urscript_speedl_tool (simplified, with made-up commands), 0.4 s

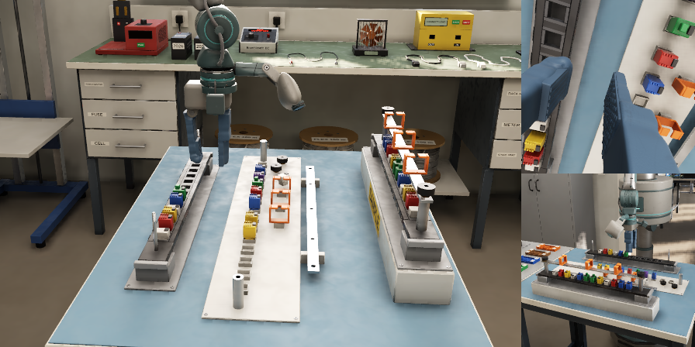R -77 400 1062, 0 100 0, 100 0 -6, 33. Base. Camera 504, 0 38 93, 100 -1 0

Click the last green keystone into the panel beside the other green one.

speedl(in_tool([0.124, 0.151, 0.036, 0.01, -0.01, 0.00]), a=5)
rq_move(162)
set_base([0.000, 0.000, 0.000])
